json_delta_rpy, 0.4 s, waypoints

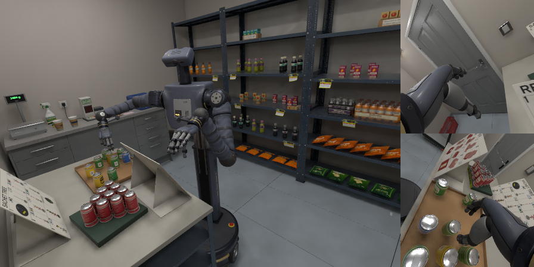R 294 -492 163, 0 0 -100, 62 78 0, 62, tips 15 8 124, 24 85 125, 6 85 125, -10 40 66, -21 39 59. L 538 224 328, 57 0 -82, -82 0 -57, 96, tips 15 12 123, 21 -106 124, 4 -106 125, -13 -107 122, -28 -104 102. Base. Camera 1188 694 694, -82 -45 -34, -45 89 -9

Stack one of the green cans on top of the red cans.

{"right": {"position": {"x": 0.4, "y": -0.1, "z": -61.4}, "rotation": {"roll": -0.1, "pitch": -0.1, "yaw": 0.7}, "grip": 0.65, "thumb": {"thumb_x": 0.0, "thumb_y": 0.9, "thumb_z": 0.0}, "index": {"index_x": 0.0, "index_y": -0.5, "index_z": 0.0}, "middle": {"middle_x": 0.0, "middle_y": 0.2, "middle_z": 0.0}, "ring": {"ring_x": 0.0, "ring_y": 0.1, "ring_z": -0.3}, "little": {"little_x": -0.2, "little_y": 0.4, "little_z": -0.3}}, "left": {"position": {"x": 0.1, "y": 0.5, "z": 0.0}, "rotation": {"roll": 0.0, "pitch": 0.1, "yaw": 0.0}}}
